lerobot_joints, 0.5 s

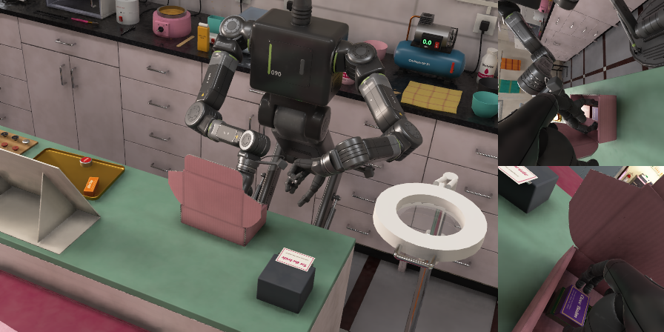R joints 50 0 -60 81 9 -87 60, 527 57 842, 0 0 -100, 100 -4 0, 55, tips 15 12 124, 24 81 125, 7 82 126, -10 40 66, -21 40 59. L joints 64 42 -42 72 105 -95 -120, 537 230 987, 43 -35 -83, 69 72 5, 54, tips 15 -12 124, 24 -81 125, 6 -82 125, -10 -40 66, -21 -39 60. Torso joints 306. Camera 1910 685 2005, -77 -34 -54, -43 90 5
{"right_j1.pos": 49.6, "right_j2.pos": 0.5, "right_j3.pos": -59.6, "right_j4.pos": 81.0, "right_j5.pos": 8.7, "right_j6.pos": -87.4, "right_j7.pos": 60.3, "right_grip.pos": 57, "right_thumb_x.pos": 15.2, "right_thumb_y.pos": 11.6, "right_thumb_z.pos": 124.5, "right_index_x.pos": 23.8, "right_index_y.pos": 81.5, "right_index_z.pos": 125.5, "right_middle_x.pos": 6.5, "right_middle_y.pos": 81.7, "right_middle_z.pos": 125.6, "right_ring_x.pos": -9.9, "right_ring_y.pos": 40.5, "right_ring_z.pos": 65.7, "right_little_x.pos": -21.5, "right_little_y.pos": 39.5, "right_little_z.pos": 59.2, "left_j1.pos": 63.5, "left_j2.pos": 41.6, "left_j3.pos": -42.1, "left_j4.pos": 72.3, "left_j5.pos": 105.3, "left_j6.pos": -95.1, "left_j7.pos": -119.7, "left_grip.pos": 57, "left_thumb_x.pos": 14.7, "left_thumb_y.pos": -12.2, "left_thumb_z.pos": 124.3, "left_index_x.pos": 23.6, "left_index_y.pos": -81.3, "left_index_z.pos": 125.5, "left_middle_x.pos": 6.2, "left_middle_y.pos": -81.6, "left_middle_z.pos": 125.0, "left_ring_x.pos": -9.9, "left_ring_y.pos": -39.7, "left_ring_z.pos": 65.9, "left_little_x.pos": -21.2, "left_little_y.pos": -38.8, "left_little_z.pos": 59.8, "t1.pos": 306.3}

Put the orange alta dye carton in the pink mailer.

{"right_j1.pos": 51.3, "right_j2.pos": 1.0, "right_j3.pos": -57.9, "right_j4.pos": 85.3, "right_j5.pos": 10.1, "right_j6.pos": -92.4, "right_j7.pos": 59.2, "right_grip.pos": 57, "right_thumb_x.pos": 15.3, "right_thumb_y.pos": 11.3, "right_thumb_z.pos": 124.5, "right_index_x.pos": 23.8, "right_index_y.pos": 81.7, "right_index_z.pos": 125.5, "right_middle_x.pos": 6.5, "right_middle_y.pos": 81.8, "right_middle_z.pos": 125.6, "right_ring_x.pos": -9.9, "right_ring_y.pos": 40.4, "right_ring_z.pos": 65.5, "right_little_x.pos": -21.3, "right_little_y.pos": 39.5, "right_little_z.pos": 59.2, "left_j1.pos": 63.5, "left_j2.pos": 41.6, "left_j3.pos": -42.1, "left_j4.pos": 72.3, "left_j5.pos": 105.3, "left_j6.pos": -95.1, "left_j7.pos": -119.7, "left_grip.pos": 56, "left_thumb_x.pos": 14.8, "left_thumb_y.pos": -12.4, "left_thumb_z.pos": 124.3, "left_index_x.pos": 23.6, "left_index_y.pos": -81.1, "left_index_z.pos": 125.5, "left_middle_x.pos": 6.2, "left_middle_y.pos": -81.4, "left_middle_z.pos": 124.9, "left_ring_x.pos": -10.0, "left_ring_y.pos": -39.8, "left_ring_z.pos": 65.6, "left_little_x.pos": -20.9, "left_little_y.pos": -38.4, "left_little_z.pos": 60.1, "t1.pos": 306.4}
